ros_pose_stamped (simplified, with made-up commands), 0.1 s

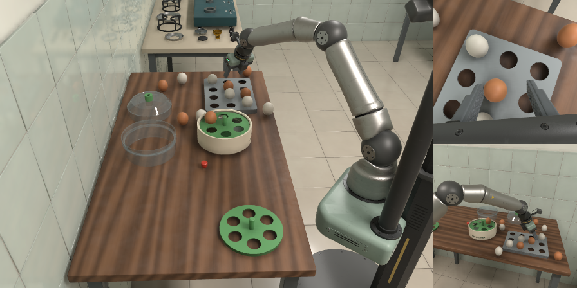R 740 -194 95, 44 -19 -87, -40 -92 0, 62. Base. Camera -155 1086 872, 49 -64 -60, -79 -61 0
pose: {position: {x: 0.7399, y: -0.1936, z: 0.0949}, orientation: {x: 0.948, y: -0.196, z: 0.245, w: 0.051}}
gripper: {position: 0.0616}
base: {forward: 0.0000, left: 0.0000, turn_left: 0.000}

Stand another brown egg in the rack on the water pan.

pose: {position: {x: 0.7467, y: -0.2460, z: 0.0908}, orientation: {x: 0.937, y: -0.233, z: 0.252, w: 0.063}}
base: {forward: -0.0001, left: 0.0001, turn_left: 0.000}
